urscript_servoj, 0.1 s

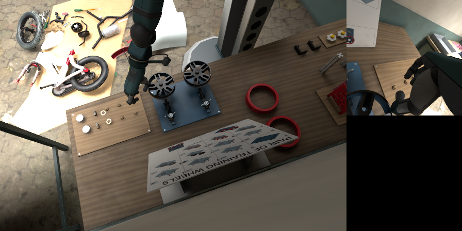R joints -37 66 77 1 6, 592 430 119, -4 5 -100, 84 54 -1, 20, tips 17 22 107, 17 69 107, 6 44 74. Torso joints 820. Base. Camera 541 807 825, -5 -35 -94, -94 33 -7
servoj([-0.6520, 1.1553, 1.3364, 0.0100, 0.1019])
rq_move(203)
set_thumb([0.017, 0.022, 0.107])
set_index([0.017, 0.069, 0.107])
set_middle([0.006, 0.044, 0.074])
set_torso([0.820])
set_base([0.000, 0.000, 0.0000])

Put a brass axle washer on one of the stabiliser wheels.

servoj([-0.6458, 1.1775, 1.3029, 0.0155, 0.1002])
rq_move(221)
set_thumb([0.018, 0.028, 0.105])
set_index([0.018, 0.064, 0.105])
set_middle([0.006, 0.044, 0.073])
set_base([0.000, 0.000, 0.0006])
